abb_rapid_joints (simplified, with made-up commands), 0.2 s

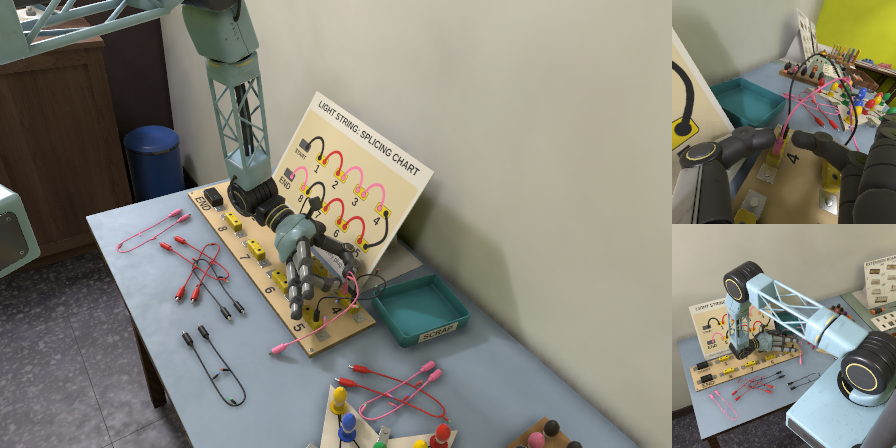R joints -2 81 -2 91 103 -74 72, 623 -263 71, -15 -95 -27, -98 11 16, 18, tips 0 -22 158, 30 124 158, 0 19 160, -30 123 159. Torso joints 706. Base. Camera -15 -559 751, 70 36 -61, 52 -85 9
MoveAbsJ [-1.6,81.5,-1.9,90.8,102.8,-73.8,71.9], v10, fine, tool0;
g_MoveTo 18.1;
Set_thumb [0.0,-22.1,157.7];
Set_index [30.3,123.6,158.0];
Set_middle [0.0,19.3,159.8];
Set_ring [-30.3,123.0,158.6];
Set_torso [706.1];
Set_base [0.0,0.0,0.0];

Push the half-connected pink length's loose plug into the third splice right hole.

MoveAbsJ [-1.9,80.2,-1.3,91.9,103.2,-74.0,71.6], v80, fine, tool0;
g_MoveTo 17.9;
Set_thumb [0.0,-22.4,157.4];
Set_index [30.3,125.6,156.7];
Set_middle [0.0,19.1,159.8];
Set_ring [-30.3,126.1,155.6];
